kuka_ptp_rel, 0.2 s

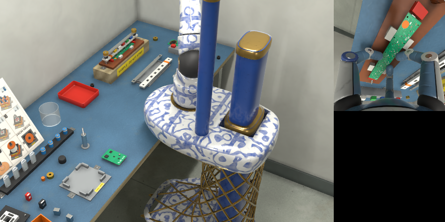R joints 56 37 -9 136 80 12 -143, 224 -280 20, 13 -2 -99, 99 1 13, 31, tips 0 -24 132, 20 12 131, -19 12 131. Torso joints 579. Base. Camera -530 1265 1275, 37 -67 -64, -87 -48 0

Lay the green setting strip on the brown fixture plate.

PTP_REL {A1 0.15, A2 0.21, A3 0.21, A4 -0.15, A5 0.37, A6 -0.11, A7 -0.35}
GRIP(26.9)
